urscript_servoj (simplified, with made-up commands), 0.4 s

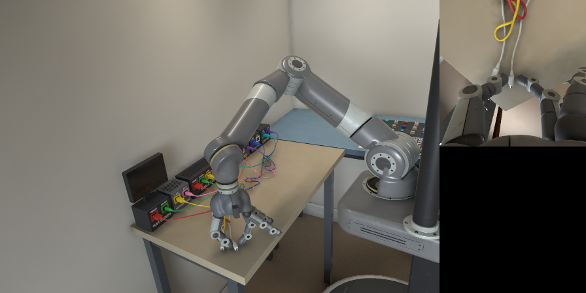R joints 6 53 79 111 -80 81 -163, 369 386 23, 0 0 -100, -58 -82 0, 17, tips 0 -21 175, 30 123 159, 0 19 178, -30 123 159. Torso joints 606. Base. Camera -143 940 653, 63 -67 -40, -76 -64 -13
servoj([0.0967, 0.9170, 1.3821, 1.9412, -1.3931, 1.4197, -2.8364])
rq_move(227)
set_thumb([0.000, -0.021, 0.175])
set_index([0.030, 0.123, 0.159])
set_middle([0.000, 0.019, 0.178])
set_ring([-0.030, 0.123, 0.159])
set_torso([0.606])
set_base([0.000, 0.000, 0.0000])

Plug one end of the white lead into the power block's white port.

servoj([0.0942, 0.9193, 1.3781, 1.9390, -1.3937, 1.4192, -2.8368])
rq_move(255)
set_thumb([0.000, -0.014, 0.176])
set_index([0.030, 0.125, 0.157])
set_middle([0.000, 0.011, 0.178])
set_ring([-0.030, 0.125, 0.157])
set_base([0.000, 0.000, 0.0001])
